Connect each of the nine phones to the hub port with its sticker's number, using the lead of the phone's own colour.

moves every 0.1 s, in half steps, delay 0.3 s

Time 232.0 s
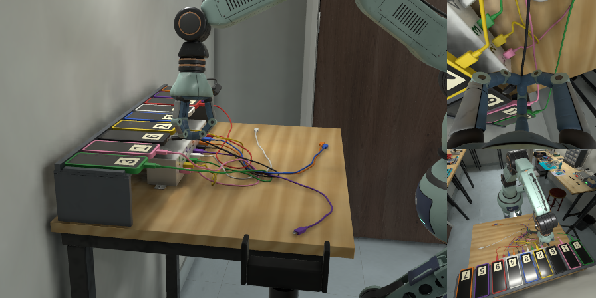C518 R486592549498597477539479410000t500491633i506504632m496504633e569501563

R497500490500524503500t500511492i486492488m515490486
R495500489500524503500
R495502489500522503500t500513490i485491486m517489484
R493502490500522503500t500514489i483490484m519488482
R491500491499522502500t500516487i481489481m520487479
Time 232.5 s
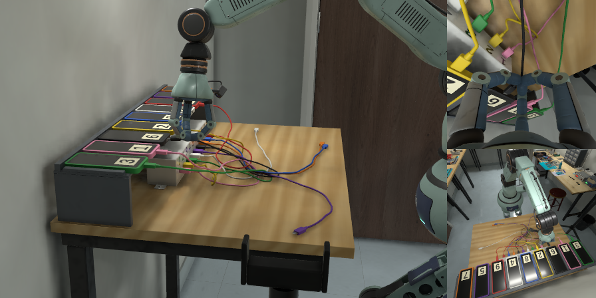C518 R485592547493597478524480405000t500491633i506504632m496504633e571498562

R493500495499514502500i480488480m521486478
hold
Rt500516487
hold
R496500502
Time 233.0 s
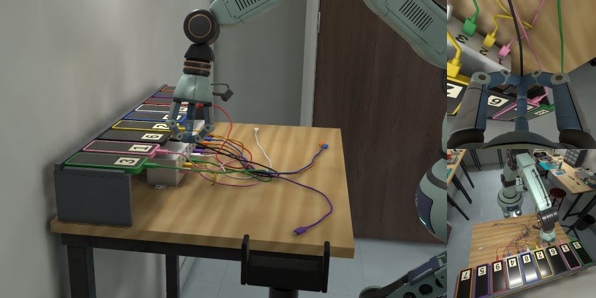C518 R485592544487597479506480402000t500491633i506504632m496504633e572496561

R506498502500498500500
R515498503500494500500
R517500504500486497500
R514500508500476497500t500514489i483490484m519488482
R511500512500472497500i483490483m519488481
R508498513500470497500t500515489i482489483
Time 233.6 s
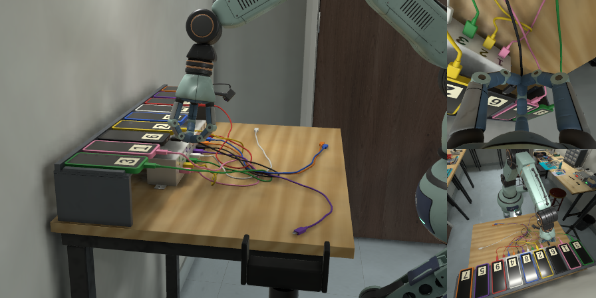C518 R486592545487597479508480402000t500491633i506504632m496504633e574495561

R507498515500470497500t500515488i482489482m520487480
R505498513500474497500t500516488
R503500510500484497500t500516487i481489481m521487479
hold
Ri480488480m521486478
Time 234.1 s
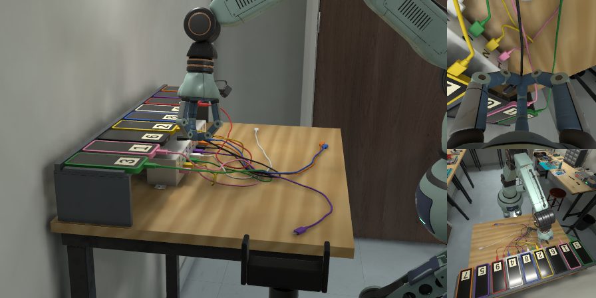C518 R489592548495597477532479408000t500491633i506504632m496504633e572496563

Rt500517487
hold
R491500499
R483502496498498499500
R483504496
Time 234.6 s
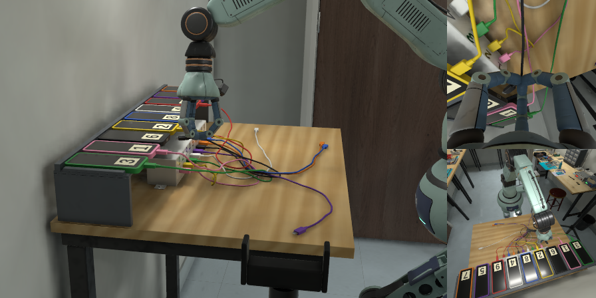C518 R490592549498597476539479410000t500491633i506504632m496504633e571497564

R488502499500500500500
R493498503
R493500503
R494502501
R496500499500502500500
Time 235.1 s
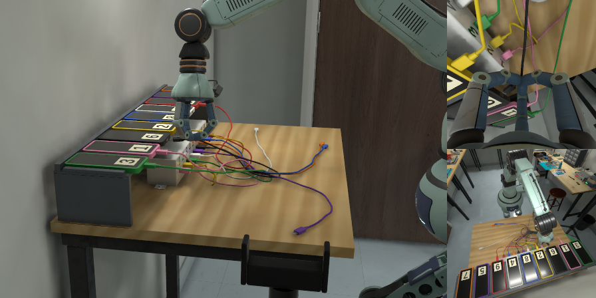C518 R487592548499597476539478411000t500491633i506504632m496504633e569500563

R495500497500510500500
R497500493500518503500
R497500490500522503500
R497500490500522503500t500514490i484490485m518488483
R497502490500522503500t500510493i488493490m513491489
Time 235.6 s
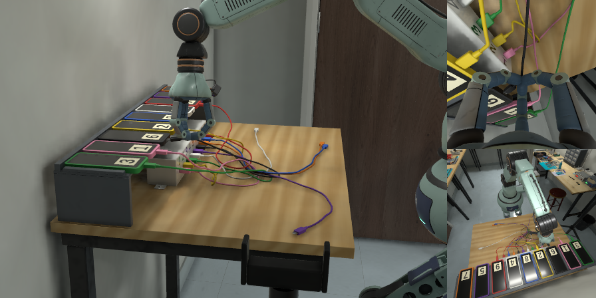C518 R485592548498597476536478409000t500491633i506504632m496504633e568501563

R495500489500522503500
R495500489499524502500t500512491i486491487m516489486
R494502491499522502500t500513490i484490485m518488483
R493502495500512503500t500515488i482489483m519487481
R496500499t500516487i481488480m521486478
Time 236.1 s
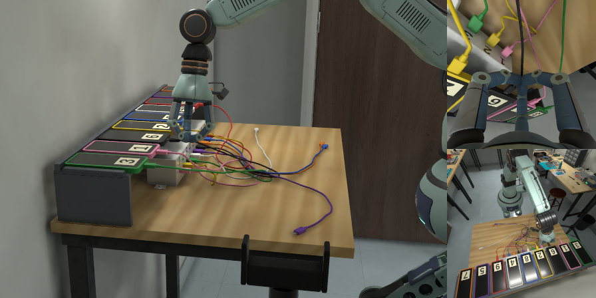C518 R485592546491597477517479404000t500491633i506504633m496504634e571498562

Rt500517486i480488479m522486477
hold
R496500502
R493498503
R489498502
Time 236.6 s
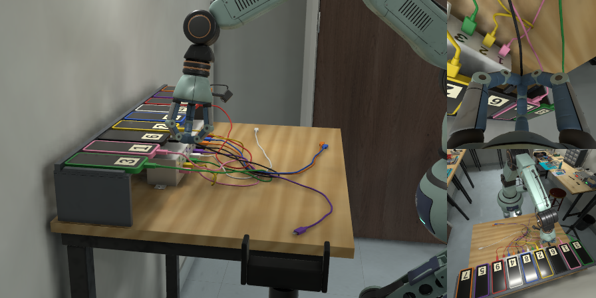C518 R484592544487597478507479402000t500491633i506504633m496504633e572496561

R486500502
R485500504500500500500
hold
hold
R495498504
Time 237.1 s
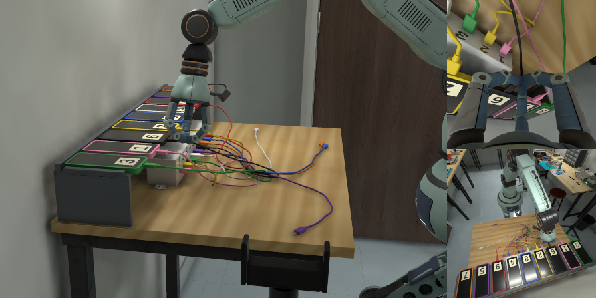C518 R483592544487597478507479402000t500492633i506504633m496504633e571497561

R499500502t500511490i486491485m515489484
R502500501t500501496i497498495m502497494
Rt500494499i506503499m492503498
R500496503t500493500i508504500m490504499
R503492502t500493501i508504502m490504501
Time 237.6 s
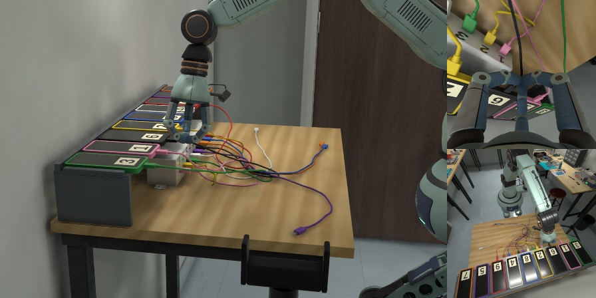C518 R483592544487597478507479402000t500491633i506504633m496504633e571497561

R505486503t500497501i504502502m495502502
R505478503i501501501m499501501
R509474504t500501500
R517472504m501500500
R523472509501504498500
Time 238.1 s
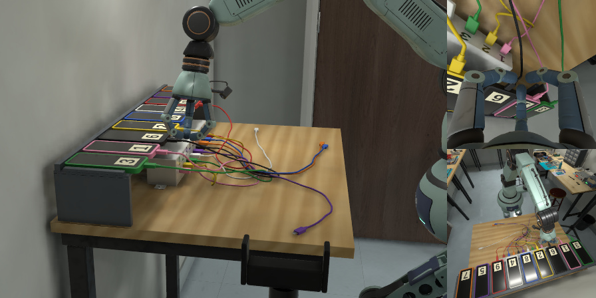C518 R484590545487597478507479402017t500484633i514508633m486508633e572496562

R530472516501506498500
R542472530501512498500
R553472542501520496500
R565476553501528496500
R571480562502532494500
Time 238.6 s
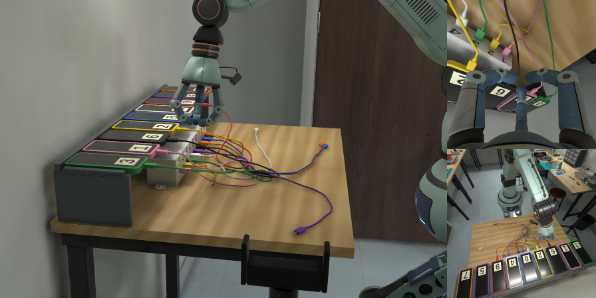C518 R490582548487597479503480402016t500485633i514508633m486508633e578490562

R573484566502534494500
R569486568503536495500
R562488571505536493500
R553490574503534492500
R545494578503534492500
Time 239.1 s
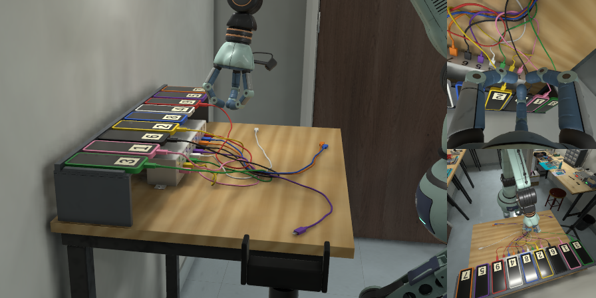C518 R509576565485598484475481405015t500485633i514508633m487508633e594478566

R538496581503536492500
R531496581502536494500
R524496583503536495500
R518498586505536493500
R515500586505534493500
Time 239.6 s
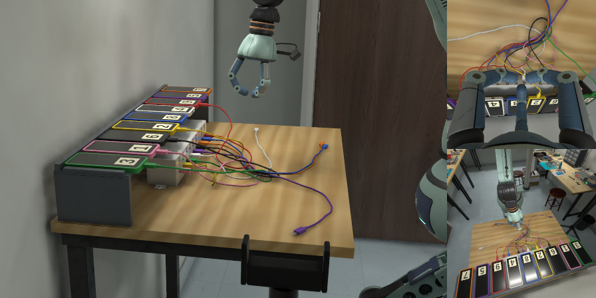C518 R522574586486599491443485419015t500485633i514508633m487508633e604473569

R512504587503534495500
R512508587503536495500
R509512587503536495500
R508518586503536495500
R507526588503536495500
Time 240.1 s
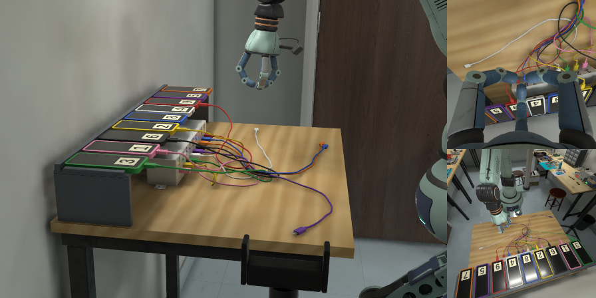C518 R526574611489599498419490442015t500485633i514508633m487508633e603474575

R504532588503534495500
R502538587503534495500
R499544588503534495500
R500546580503530495500
R499542570502526497500
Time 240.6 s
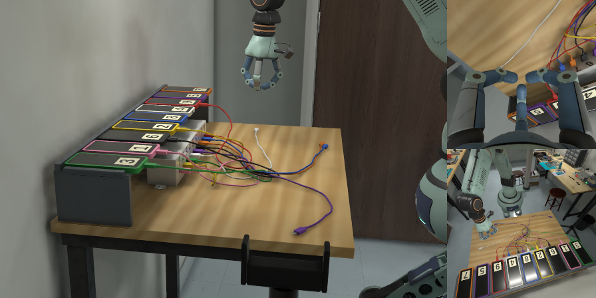C518 R528581635494600502404495473015t500485633i514508633m487508633e596480585

R498538558502522497500
R499534546504518498500
R499532533503512500500
R500532524
R501520513500502500500
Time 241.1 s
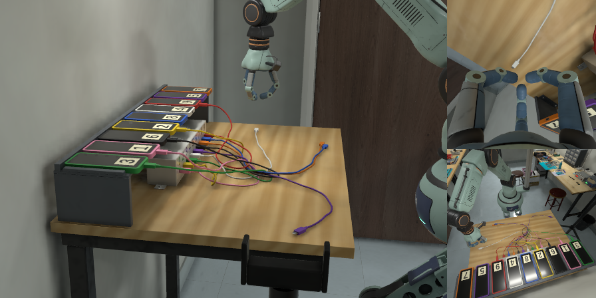C518 R528593655500600505400500498015t500485633i514508633m487508633e588492598

hold
hold
R497518490500502500500
R494538484500506500500
R493550483500508500500
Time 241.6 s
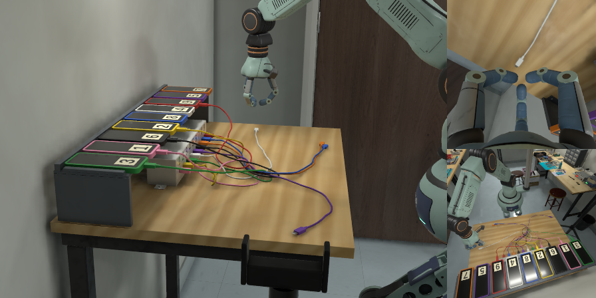C518 R528598659500600505400500503015t500485633i514508633m487508633e586497603

R494550484502508501500
R498548486500506500500
R499542492500504500500
R498538496
R500530497
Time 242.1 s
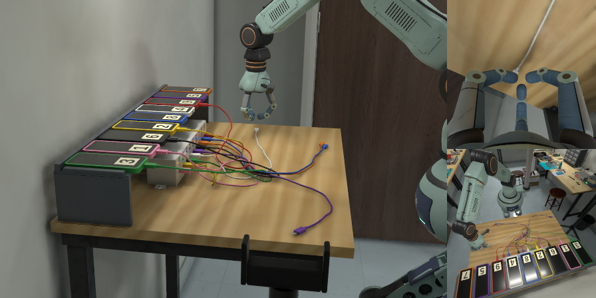C518 R527609655500600506400500508015t500485633i514508633m487508633e583500603

R501524498
R500518500
R499516502
R500514500
hold
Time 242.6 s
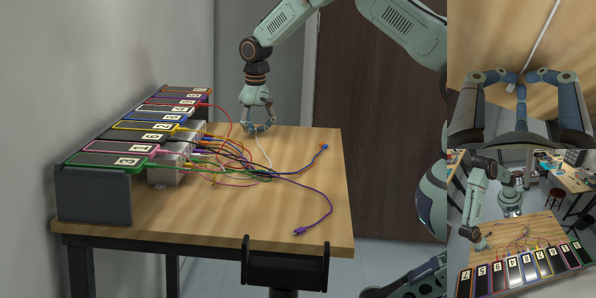C518 R527618654500600505400500510015t500485633i514508633m487508633e580504604

Ri500500501
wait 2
Rt500504501i497498501m504497500
hold
Rt500504500i497498501m504497500
Rt500504500i497497501m505498500
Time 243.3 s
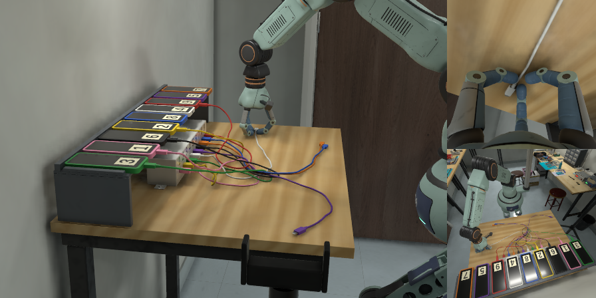C518 R527619654500600505400499510015t500485632i513508632m487508633e580505605

Rt500504500i496497501m505498500
Rt500504500m505497500
Rt500505500i496497500m505497500
Rt500500499i499500499m505496499
Rt500504497i495497496m505496496
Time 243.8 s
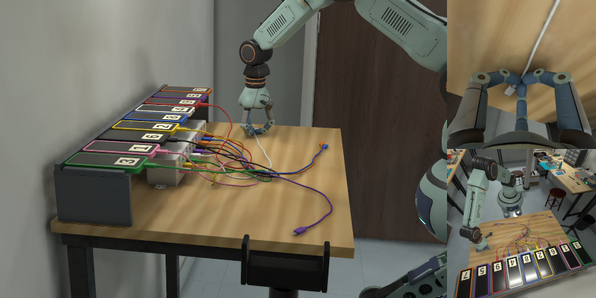C518 R527619654500600506400499510004t500490633i509505633m492505633e580505605

Rt500511492i486492489m514491488
Rt500517487i480488481m520488480
Rt500518486i478488479m522487477
Rt500516487i479489480m522487478
R500504500i481489482m520488480
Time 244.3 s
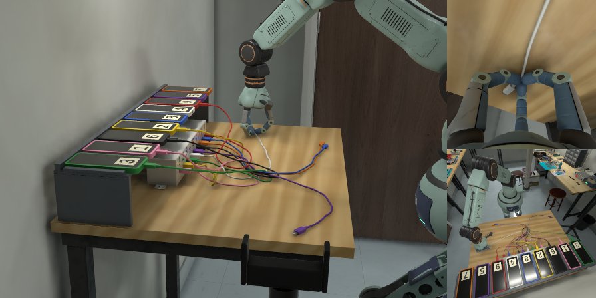C518 R527619654500600506400499510001t500492633i508504632m493504633e580505605

Rm520487480
hold
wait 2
R500498500
R500492500
R500484500
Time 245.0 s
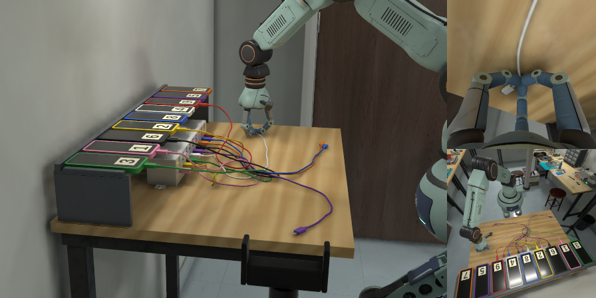C518 R527619654500600506400499510000t500493632i506503631m495504632e579505605

R500478500
R500472500i481489481
R500470500
R500482500
hold
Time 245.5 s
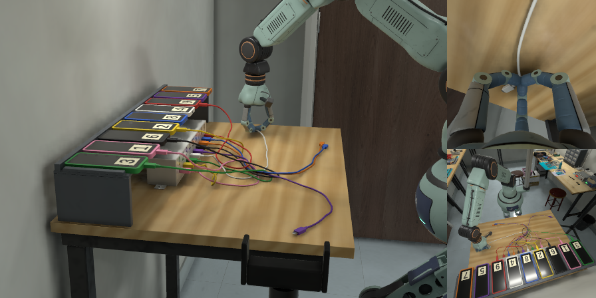C518 R527616654500600505400500510000t500493632i506503632m495504632e580503604

R499500502
hold
hold
hold
hold
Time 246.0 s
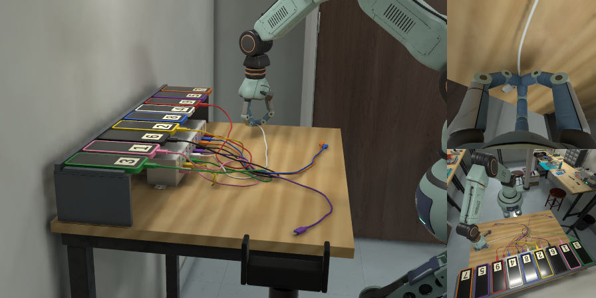C518 R527612654500600506400500510000t500493632i506503632m495504632e581501603

hold
hold
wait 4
R508488496500498500500
R515478489500492500500
R516470484502482501500
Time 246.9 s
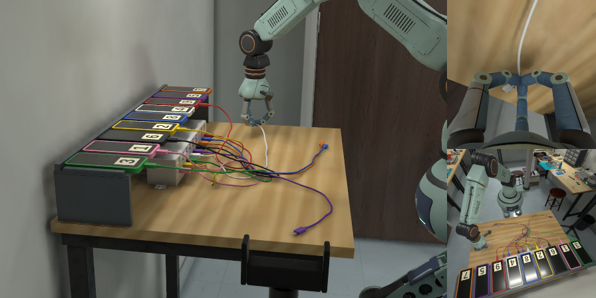C518 R527612654500600506400500510000t500493632i506503632m495504632e581501603

R517468483502472501500
R515468479500466500500
R513470478500464500500
R512472476502464501500
R510474475502464501500
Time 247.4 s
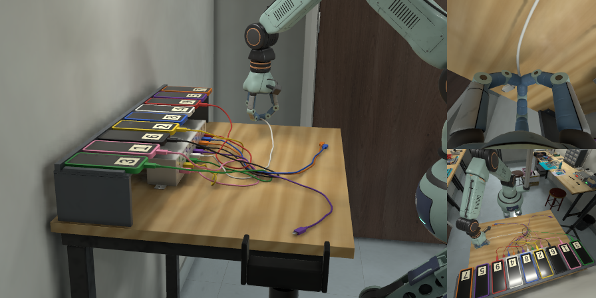C518 R530606651499600506400499496000t500493632i506503632m495504632e585495599

R507474473500464500500
R504476473500464500500
R504478473502464501500
R504480473502464501500
R502480472500464500500
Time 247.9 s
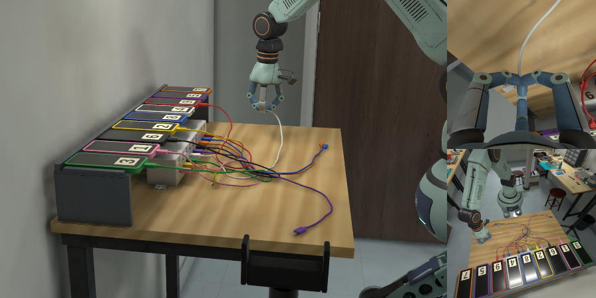C518 R533599644495600507407498463000t500493632i506504632m495504632e591487594

R500480473500466500500
R500482473502466501500
R500482473502464501500
R498484472500464500500
R494484474500464503500
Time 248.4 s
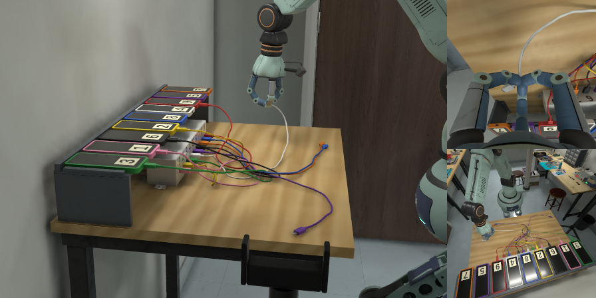C518 R534593637493600506425498434000t500493632i506504632m495504632e595482588

R492486473500464503500
R491486471502464501500
R485488472502464501500
R482492473500464500500
R480494476500464500500
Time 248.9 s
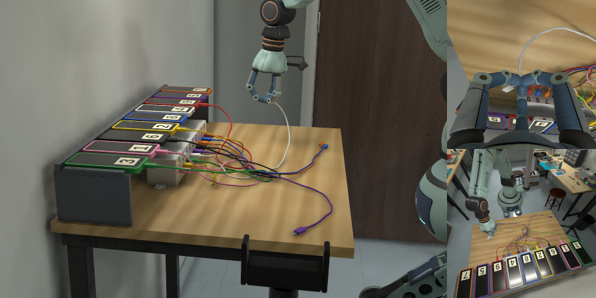C518 R532588629489599504452498412000t500493632i506504632m495504632e598478583

R477496477500464503500
R476500478500466503500
R473502479502464501500
R471504482502464501500
R469506485500464503500
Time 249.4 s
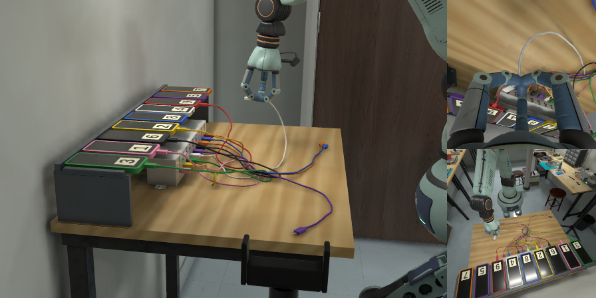C518 R527586622487599501485499401000t500493632i506504632m495504632e598478581

R466506486500464503500
R464508485502464501500
R463510486502464501500
R459510488500466503500
R455510490500472503500
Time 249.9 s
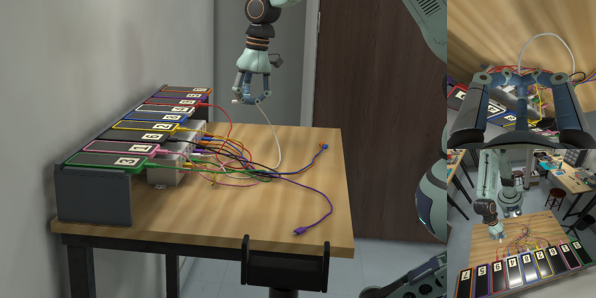C518 R519587617486599498520501402000t500493632i506504632m495504632e593481582

R454510492502478501500
R456510496
R462510498
R470508501
R476506503
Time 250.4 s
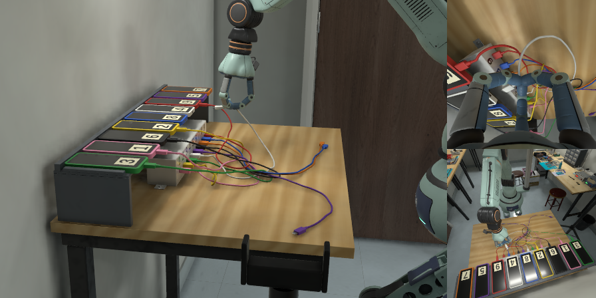C518 R508590614486599495547502412000t500493632i506504632m495504632e586487583

R486504502
R496502502
hold
hold
R490500493497498500500
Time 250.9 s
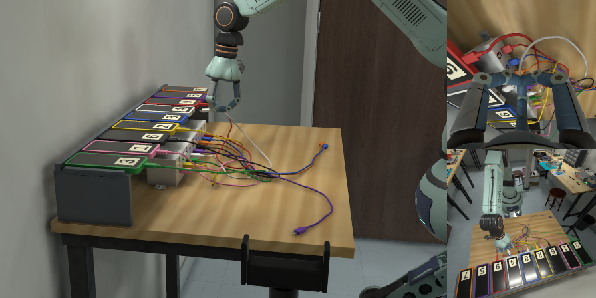C518 R500592614486599495548502412000t500493632i506504632m495504632e580492585

R481502489
R483502493
R490500497
R492500501
R493500503
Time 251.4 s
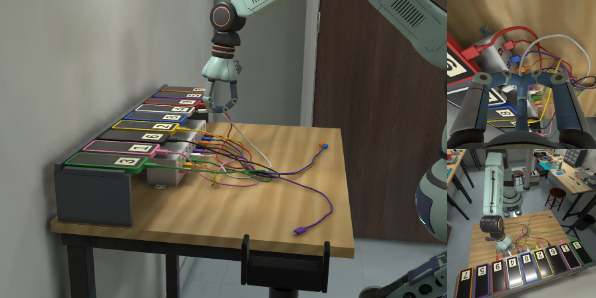C518 R497592613486599494549501413000t500493632i506504632m495504632e579494585

R494500501
R494498498500502500500
R495500497500510500500
R497500493499518502500
R497500490500522503500
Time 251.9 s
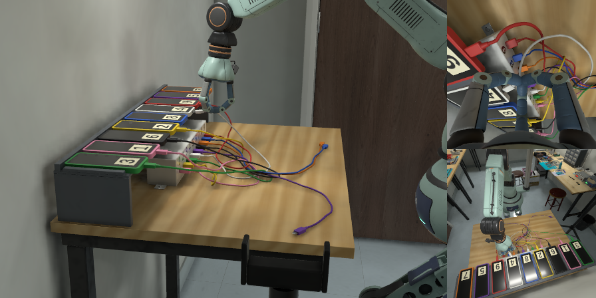C518 R495592613486599494548501413000t500493632i506504632m495504632e578495585

R495500489500524503500
R495502489500524503500
R494502491500522503500
R494502491500522503500
R493502490500522503500
